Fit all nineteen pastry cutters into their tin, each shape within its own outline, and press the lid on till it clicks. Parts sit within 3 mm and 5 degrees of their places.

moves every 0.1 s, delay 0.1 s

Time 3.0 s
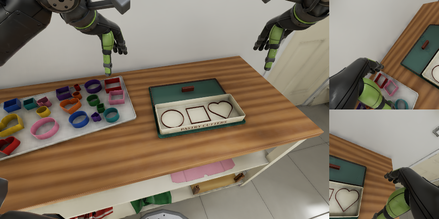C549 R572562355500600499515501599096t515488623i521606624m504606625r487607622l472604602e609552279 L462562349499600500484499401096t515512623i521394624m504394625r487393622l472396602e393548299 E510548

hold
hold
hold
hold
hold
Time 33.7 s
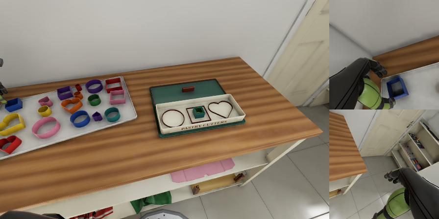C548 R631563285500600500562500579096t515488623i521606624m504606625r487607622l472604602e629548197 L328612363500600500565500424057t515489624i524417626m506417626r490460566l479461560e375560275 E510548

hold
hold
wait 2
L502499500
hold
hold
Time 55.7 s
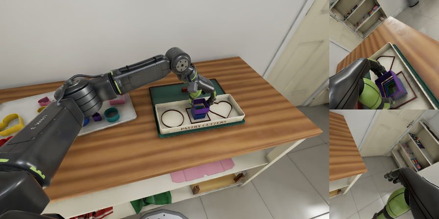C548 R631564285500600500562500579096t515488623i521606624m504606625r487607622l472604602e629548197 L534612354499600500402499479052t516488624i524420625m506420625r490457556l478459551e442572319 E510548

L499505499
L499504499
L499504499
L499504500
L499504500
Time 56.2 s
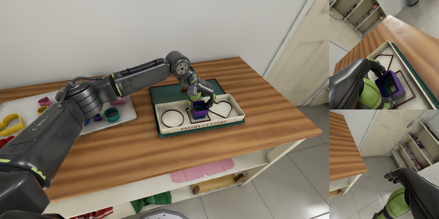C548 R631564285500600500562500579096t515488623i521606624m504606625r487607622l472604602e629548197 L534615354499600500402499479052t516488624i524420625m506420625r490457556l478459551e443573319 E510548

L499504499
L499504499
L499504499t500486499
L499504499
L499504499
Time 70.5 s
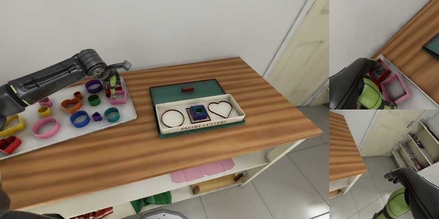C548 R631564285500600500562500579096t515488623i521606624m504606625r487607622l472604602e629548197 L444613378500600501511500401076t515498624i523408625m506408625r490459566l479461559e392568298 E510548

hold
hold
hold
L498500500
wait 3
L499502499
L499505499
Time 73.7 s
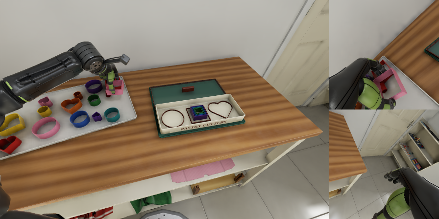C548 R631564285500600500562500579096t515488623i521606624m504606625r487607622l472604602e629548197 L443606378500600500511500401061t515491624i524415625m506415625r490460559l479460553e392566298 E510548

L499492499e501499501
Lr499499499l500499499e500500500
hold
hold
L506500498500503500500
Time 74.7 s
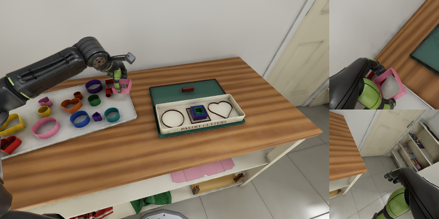C548 R631564285500600500562500579096t515488623i521606624m504606625r487607622l472604602e629548197 L455604375500600500492500400061t515491624i524415625m506415625r490458556l478458551e394566300 E510548

L559501483500528500500e522503516
L559500483500528499500e524504516
L558499483500527499500e528503517
L558499484500527499500e532503517
L558499484500528499500e536503517
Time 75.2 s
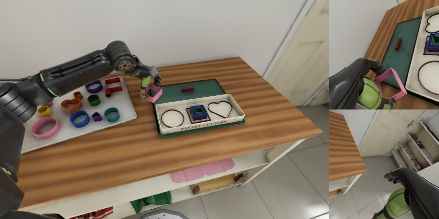C548 R631564285500600500562500579096t515488623i521606624m504606625r487607622l472604602e629548197 L487605366500600500443500418061t515491624i524415625m506415625r490458556l478458551e407568309 E510548

L558499483500528500500e539502516
L557499483500527500500
L556498484501526499500
L550499486501524499500
L541500488500520499500
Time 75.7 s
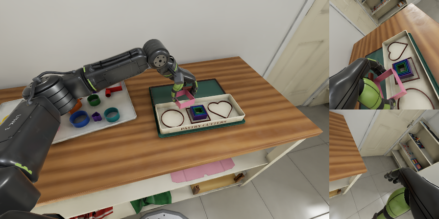C548 R631564285500600500562500579096t515488623i521606624m504606625r487607622l472604602e629548197 L520605358500600500410499457061t515491624i524415625m506415625r490458556l478458551e429569318 E510548

L527502492500513499500
L514505495500508500500
L505509497
L500511499
L499509500501500499500
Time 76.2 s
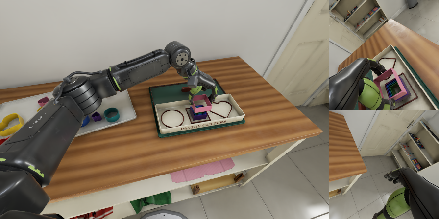C548 R631564285500600500562500579096t515488623i521606624m504606625r487607622l472604602e629548197 L534608354500600499402499480061t515491624i524415625m506415625r490458556l478458551e442571319 E510548

L499505500
L499502499
hold
hold
hold
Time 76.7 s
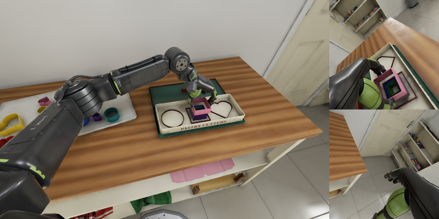C548 R631564285500600500562500579096t515488623i521606624m504606625r487607622l472604602e629548197 L534611354500600500402500480061t515491624i524415625m506415625r490458556l478458551e442573319 E510548

hold
hold
L498498499
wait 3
L499500500499500500500
L499502500
L500503499499500500500
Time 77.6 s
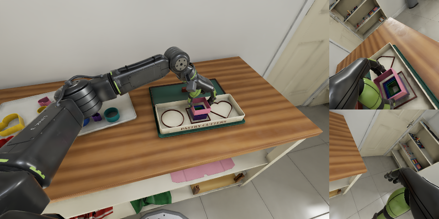C548 R631564285500600500562500579096t515488623i521606624m504606625r487607622l472604602e629548197 L534611354500600499402500480061t515491624i524415625m506415625r490458556l478458551e442573319 E510548

L500504499
L499504499
L499504499
L499504499
L499505499
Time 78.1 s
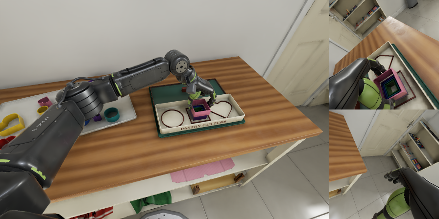C548 R631564285500600500562500579096t515488623i521606624m504606625r487607622l472604602e629548197 L534614354500600499402500480061t515491624i524415625m506415625r490458556l478458551e443574319 E510548

L499504500
L499504500
L499504499
L499504499
L499503499e500499500
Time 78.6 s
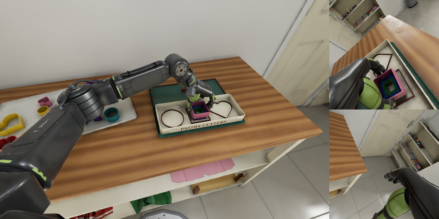C548 R631564285500600500562500579096t515488623i521606624m504606625r487607622l472604602e629548197 L534617354500600499402500480061t515491624i524415625m506415625r490458556l478458551e443575318 E510548

L499504499e500499500
L499504499
L499504499
L499504500
L499504500
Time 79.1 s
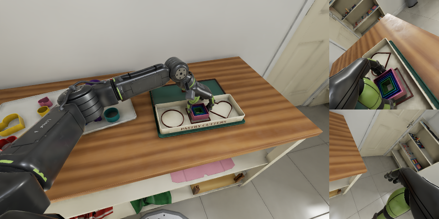C548 R631564285500600500562500579096t515488623i521606624m504606625r487607622l472604602e629548197 L534620355500600499402500480061t515491624i524415625m506415625r490458556l478458551e443576318 E510548

L499503499
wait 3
Lt501493500i500504500m500503500
Lt499500500i500501500m500501500
Lt500502500i500498500m500498500
Lt500504500i500495500m500496500
Lt500505500i500493500m500494500r500501502l500501501
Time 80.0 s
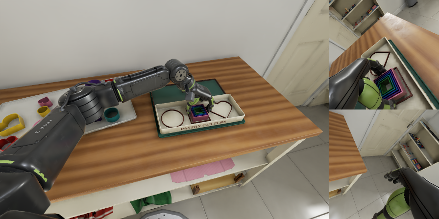C548 R631564285500600500562500579096t515488623i521606624m504606625r487607622l472604602e629548197 L534621354500600499402500480065t515494624i524414625m506414625r490458556l478458551e443577318 E510548

Li500496500r501503503l500500503
Lt500502500m500498500r500501506l500501504
Lr500500504
L499496499r500501503l501502504
L499491499501500500500r500500502
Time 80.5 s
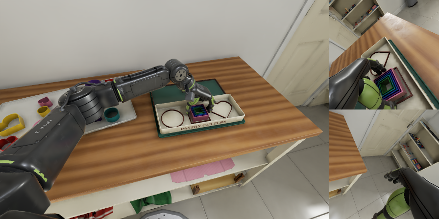C548 R631564285500600500562500579096t515488623i521606624m504606625r487607622l472604602e629548197 L534621354500600499402500480075t515498624i524409625m506409625r490460562l478459555e443577318 E510548

L499483499r500500502l501501503
L499475499r500500502
L498473500t500505500i500495500m500495500r500500502
L497477501500499500500l500500501
L491484504500496500500m500496500
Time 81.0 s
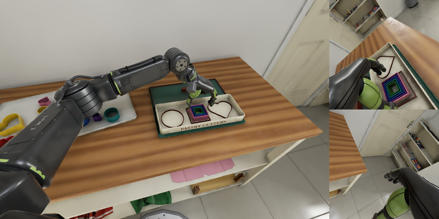C548 R631564285500600500562500579096t515488623i521606624m504606625r487607622l472604602e629548197 L534611355500600500402500480080t515501624i524406626m506406625r490460565l479461559e442573319 E510548

L480492508500491500500
L467497513500485500500e472496498
L456499518500480500500e465496496
L449499522500477500500e462497493
L446500523500475500500e463498491
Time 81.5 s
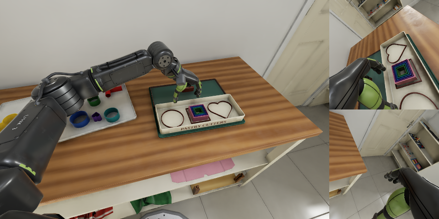C548 R631564285500600500561500579096t515488623i521606624m504606625r487607622l472604602e629548197 L515608363500600500413500450084t515503624i524404625m506404625r490460566l479461560e426570317 E510548

L445499524500474500500e466497490
L445499524500474500500e468496489
L446499524500474500500
L445500524500474501500
L445499524500475501500
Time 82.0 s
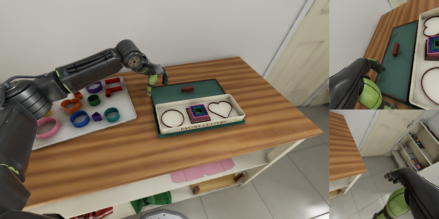C548 R631564285500600500562500579096t515488623i521606624m504606625r487607622l472604602e629548197 L488608375501600500444500417084t515503624i524404625m506404625r490460566l479461560e412568312 E510548

L445499524500475500500
L445499525500474500500
L445500525500474501500e490494495
L445499524500474501500
L445499524501474501500
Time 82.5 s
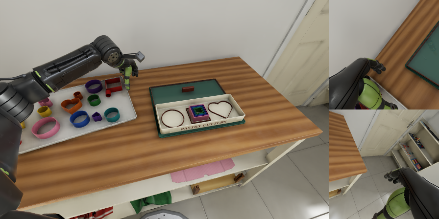C548 R631564285500600500562500579096t515488623i521606624m504606625r487607622l472604602e629548197 L457608389500600499490499401084t515503624i524404625m506404625r490460566l479461560e404567307 E510548

L449499522501476500500
L455500520500480500500
L467501515500485501500
L480503509501490501500
L490505504501495500500
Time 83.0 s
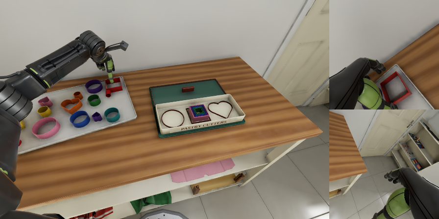C549 R631564285500600500562500579096t515488623i521606624m504606625r487607622l472604602e629548197 L434608399500600500528499404084t515503624i524404625m506404625r490460566l479461560e404566307 E510548

L496508500
L499508499
L500506499
L500503499
hold
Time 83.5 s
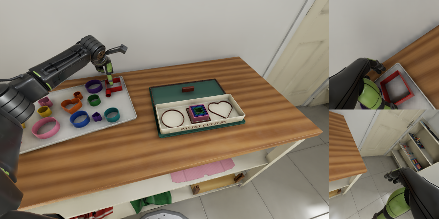C548 R631564285500600500562500579096t515488623i521606624m504606625r487607622l472604602e629548197 L432613400500600500530500405084t515503624i524404625m506404625r490460566l479461560e404568307 E510548

hold
hold
L500502500500499500500
L500505500500498500500
L500510500
L499514500e501502500
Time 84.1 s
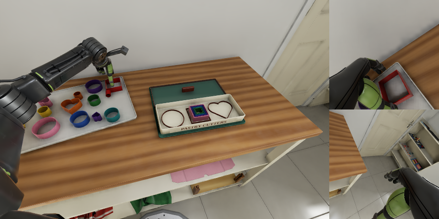C548 R631564285500600500562500579096t515488623i521606624m504606625r487607622l472604602e629548197 L433614400500600500532500405084t515503624i524404625m506404625r490460566l479461560e405568308 E510548

L499516499
L499513499
L499510499
L499505499t500494500i500506500m500505500
Li500510500
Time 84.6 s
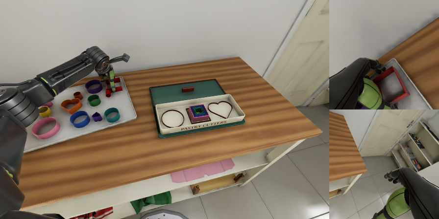C548 R631564285500600500562500579096t515488623i521606624m504606625r487607622l472604602e629548197 L432622400500600500532500405082t515502624i524405625m506405625r490460566l479461560e405571307 E510548

Lt500494500i500505500m500505500
Lt500494500i500504500m500505500
Lt500499500i500499500m500505500
Lt500495501i500503500m500501500
Lt500489501i500505500m500503500r500499498l500500498
Lt501484500i499508500m500505499r500500497l501500497
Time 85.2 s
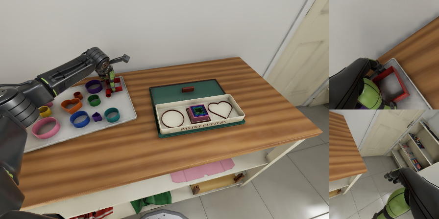C548 R631564285500600500562500579096t515488623i521606624m504606625r487607622l472604602e629548197 L433622400500600500532500405073t515498624i524410625m506410625r490460566l479461560e405571307 E510548

L499498499r500500497
L499493499m500506500r500500497l501499497
L500485500m500506500r500500497
L500473500r500500497l500500498
L500465499r500500497l500500498
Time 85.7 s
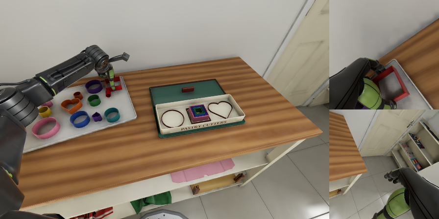C549 R631564285500600500562500579096t515488623i521606624m504606625r487607622l472604602e629548197 L433619400500600500532500405071t515496624i523411625m506410625r490460561l479460555e405570307 E510548

L502467498500501500500
L506475496500503500500t500487500r500499498l500499498
L516486491500508500500
L528494486500514500500
L540499481499519500500r500499499l500499499e497498498
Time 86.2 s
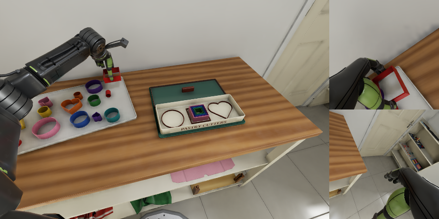C548 R631564285500600500562500579096t515488623i521606624m504606625r487607622l472604602e629548197 L436605398500600500526500403071t515496624i523411625m506410625r490459558l479459552e404565308 E510548

L548499477500523500500e499498500
L551498475500525500500
L552499474499526499500i500508500r499499499l500500499
L553499474499526499500
L553499475500525499500
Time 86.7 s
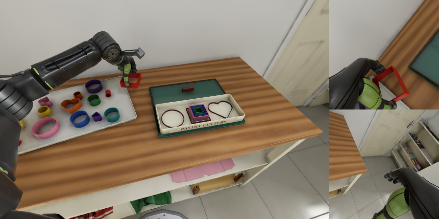C548 R631564285500600500562500579096t515488623i521606624m504606625r487607622l472604602e629548197 L462605386500600500483500401071t515496624i524411625m506410625r490458557l478458551e404566308 E510548

L552499476500525499500
L552499475500526499500
L551499475500525499500e521501510
L551499475500525500500e525500511
L552499475500525500500e529501511
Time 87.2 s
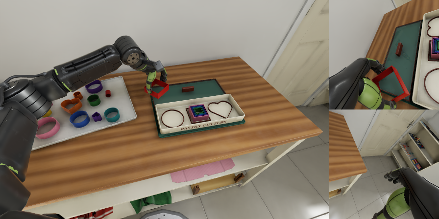C548 R631564285500600500562500579096t515488623i521606624m504606625r487607622l472604602e629548197 L492605373500600500439500421071t515496624i524411625m506410625r490458556l478458551e413568313 E510548

L552499475500525499500e531502510
L551498475500525499500
L550498475500525499500
L545499478500522499500
L536500482500518500500
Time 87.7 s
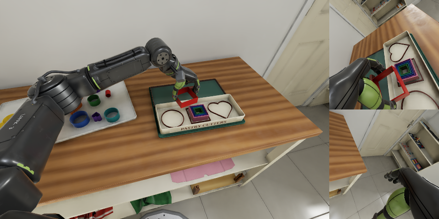C548 R631564285500600500562500579096t515488623i521606624m504606625r487607622l472604602e629548197 L521605360500600500409500459071t515496624i524411625m506410625r490458556l478458551e432569318 E510548

L524502488500512500500
L513505493500507499500
L504510496500503499500
L500511499
L499509499
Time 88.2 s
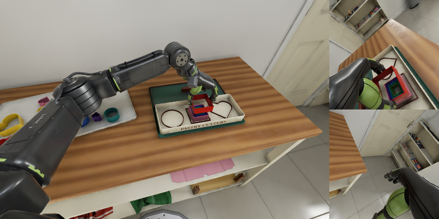C548 R631564285500600500562500579096t515488623i521606624m504606625r487607622l472604602e628548197 L534608354500600499402500479071t515496624i524411625m506410625r490458556l478458551e442571319 E510548

L499505499
hold
Lt502487500r500499500
hold
L499499499
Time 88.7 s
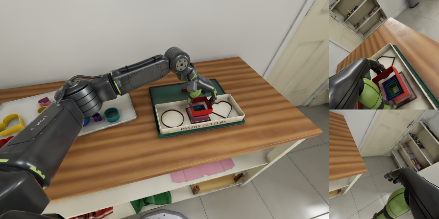C548 R631564285500600500562500579096t515488623i521606624m504606625r487607622l472604602e629548197 L534611354500600500402500479071t515496624i524411625m506410625r490457556l478458551e442573319 E510548

hold
L499501499501500500500
L499503499501500501500
L498504500
L499504500
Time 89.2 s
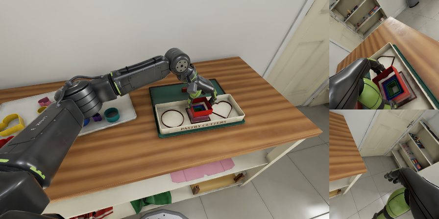C548 R631564285500600500562500579096t515488623i521606624m504606625r487607622l472604602e629548197 L534612354500600500402500479071t516496624i524411625m506410625r490457556l478458551e442573319 E510548

L499505499
L499505499t500487500
L499504499
L499504499
L499504499
